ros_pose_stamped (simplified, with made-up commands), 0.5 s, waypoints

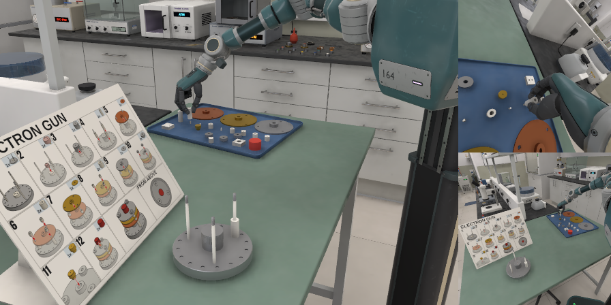R 306 -680 54, 0 -1 -100, 99 -14 0, 6, tips 16 37 124, 24 57 125, 6 59 124, -10 41 58, -21 40 52. Base. Camera 805 635 523, -40 -82 -41, -90 44 -1
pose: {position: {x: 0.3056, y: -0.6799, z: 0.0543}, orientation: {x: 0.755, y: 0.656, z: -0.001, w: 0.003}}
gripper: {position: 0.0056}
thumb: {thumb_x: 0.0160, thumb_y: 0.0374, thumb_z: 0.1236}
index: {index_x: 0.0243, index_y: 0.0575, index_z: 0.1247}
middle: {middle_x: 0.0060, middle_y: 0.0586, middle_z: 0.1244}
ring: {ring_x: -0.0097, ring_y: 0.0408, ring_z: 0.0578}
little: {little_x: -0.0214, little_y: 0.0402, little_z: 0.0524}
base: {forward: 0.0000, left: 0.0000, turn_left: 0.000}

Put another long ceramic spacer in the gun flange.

pose: {position: {x: 0.3116, y: -0.6483, z: 0.1556}, orientation: {x: 0.745, y: 0.667, z: -0.002, w: 0.004}}
gripper: {position: 0.0000}
thumb: {thumb_x: 0.0155, thumb_y: 0.0556, thumb_z: 0.1167}
index: {index_x: 0.0213, index_y: 0.0476, index_z: 0.1208}
middle: {middle_x: 0.0060, middle_y: 0.0500, middle_z: 0.1210}
ring: {ring_x: -0.0102, ring_y: 0.0428, ring_z: 0.0558}
little: {little_x: -0.0215, little_y: 0.0413, little_z: 0.0512}
base: {forward: 0.0001, left: 0.0001, turn_left: 0.000}
